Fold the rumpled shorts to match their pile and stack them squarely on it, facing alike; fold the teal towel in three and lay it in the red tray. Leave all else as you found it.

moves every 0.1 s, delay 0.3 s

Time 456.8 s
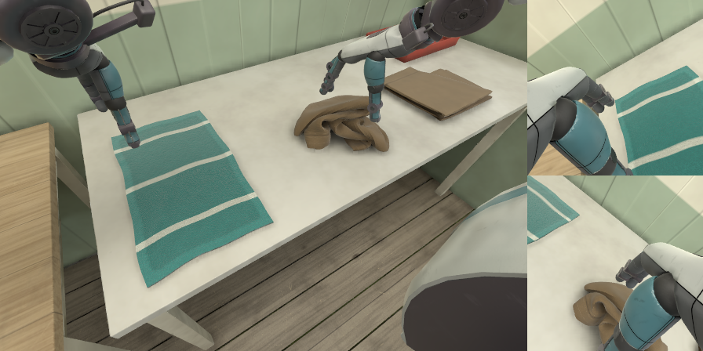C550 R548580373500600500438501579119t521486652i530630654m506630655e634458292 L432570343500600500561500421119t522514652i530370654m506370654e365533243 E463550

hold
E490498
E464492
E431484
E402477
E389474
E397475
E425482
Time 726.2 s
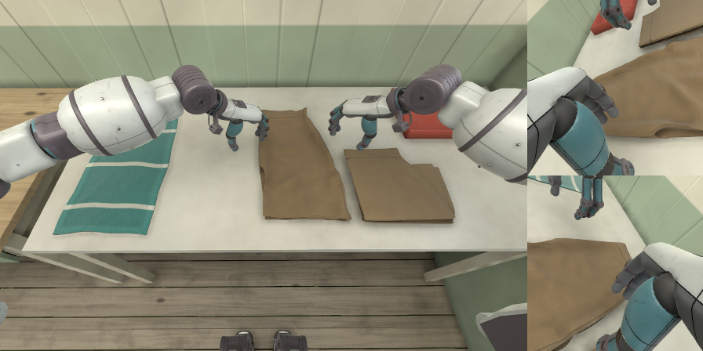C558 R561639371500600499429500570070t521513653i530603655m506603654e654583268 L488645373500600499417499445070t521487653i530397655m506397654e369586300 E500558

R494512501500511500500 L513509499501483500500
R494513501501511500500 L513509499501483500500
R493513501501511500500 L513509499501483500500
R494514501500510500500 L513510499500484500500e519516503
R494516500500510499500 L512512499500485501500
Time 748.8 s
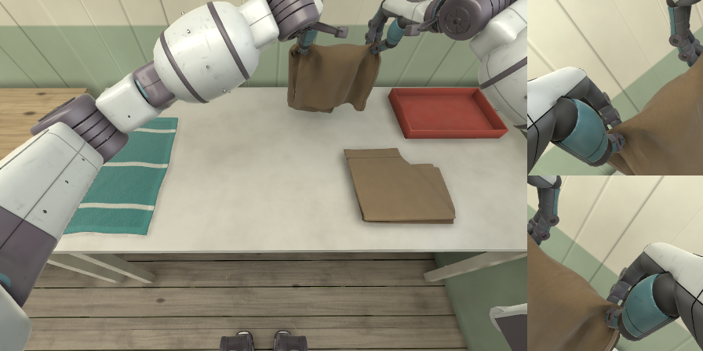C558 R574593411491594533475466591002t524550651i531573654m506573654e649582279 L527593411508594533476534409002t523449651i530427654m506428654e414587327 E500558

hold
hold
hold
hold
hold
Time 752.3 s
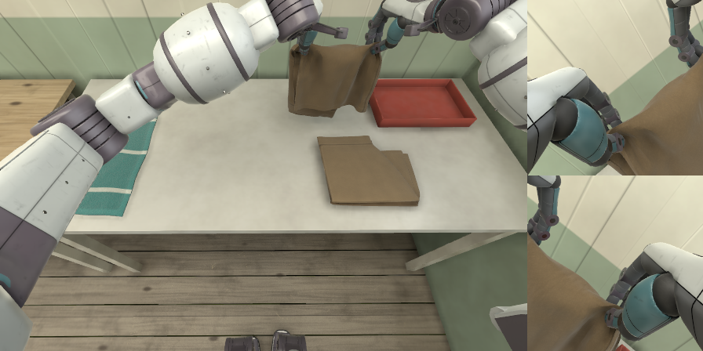C558 R574593411491594533475466591002t524550651i531573654m506573654e649582279 L528593411509594533476535409002t523449651i530427654m506428654e414587327 E500558

B483474500
B486479500
B490485500
B494490500
hold
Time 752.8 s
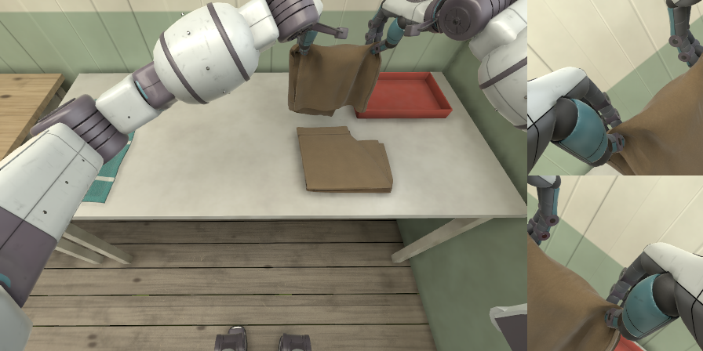C558 R574593411491594533475466591002t524550651i531573654m506573654e648582280 L527592411508594534476535409002t523449651i530427654m506428654e413587327 E500558

hold
hold
R499500500
hold
hold
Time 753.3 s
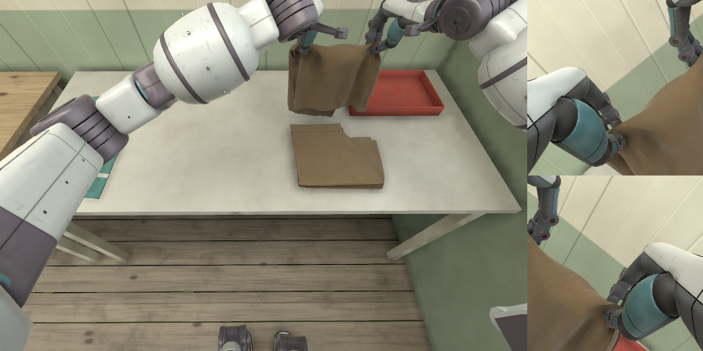C558 R574593411491594533475466591002t524550651i531573654m506573654e649582279 L527592411508594534476535409002t523449651i530427654m506428654e413587327 E500558

hold
hold
hold
hold
hold
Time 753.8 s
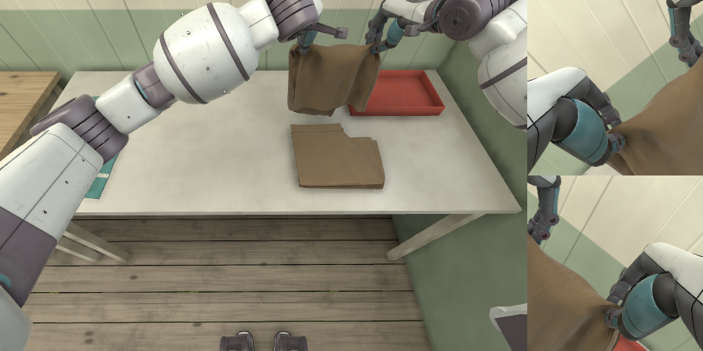C558 R574593411491594533475466591002t524550651i531573654m506573654e649582280 L527592411508594534476535409002t523449651i530427654m506428654e413587327 E500558

hold
hold
hold
hold
E492499
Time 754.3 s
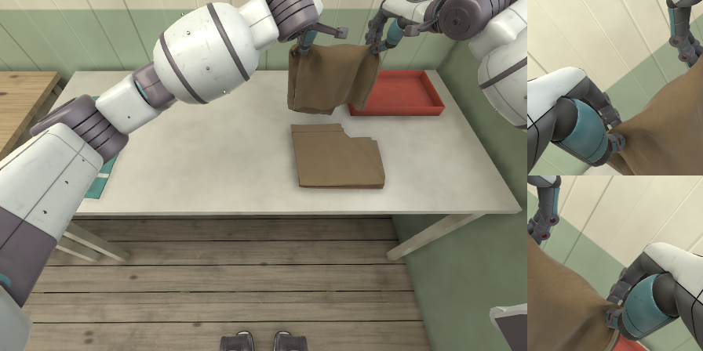C558 R574593411491594533475466591002t524550651i531573654m506573654e649582279 L527593411509594534476535409002t523449651i530427654m506428654e414587327 E500558

E470497
E444494
E429492
E437493
hold
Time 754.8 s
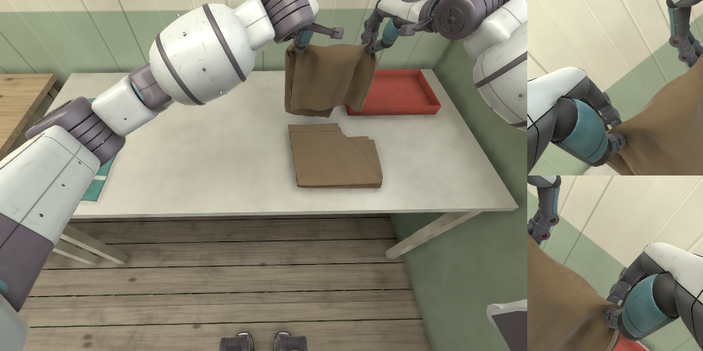C558 R568593413490594533472466590002t524550651i531573654m506573654e647582284 L522593411507594534479535409002t523449651i530427654m506428654e411587324 E498558

hold
hold
hold
hold
hold
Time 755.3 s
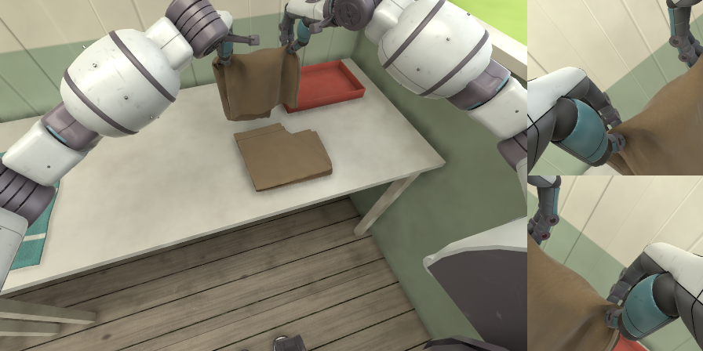C556 R517593425482594529449466579002t524550651i531573654m506573654e628583321 L473593410498594535505535406002t523449651i530427654m506428654e389588296 E482556

hold
hold
hold
hold
hold
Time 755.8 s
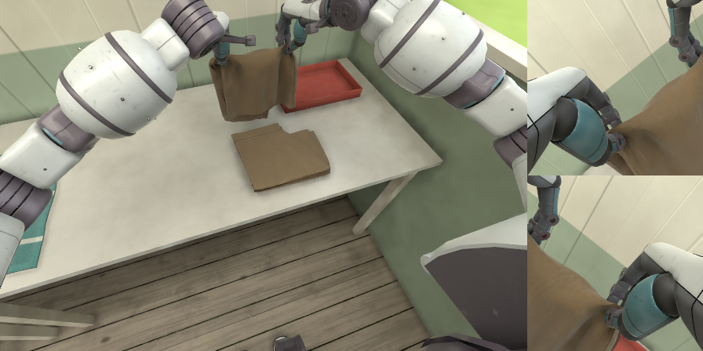C556 R515593425481594529448466578002t524550651i531573654m506573654e627583322 L471593410498594534505535406002t523449651i530427654m506428654e389588296 E482556

hold
hold
hold
hold
hold
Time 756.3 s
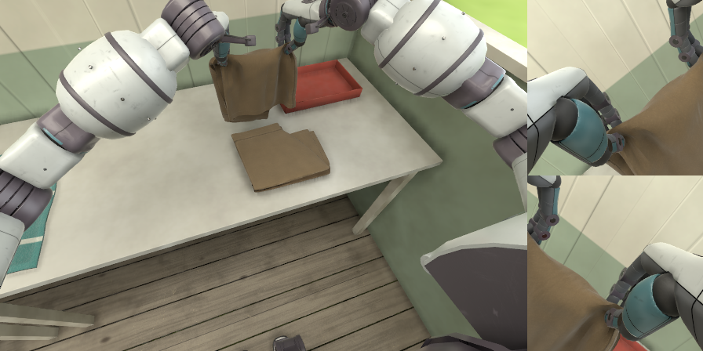C556 R515593425481594529448466578002t524550651i531573654m506573654e627583322 L471593410498594534505535406002t523449651i530427654m506428654e389588296 E482556

hold
hold
hold
hold
hold
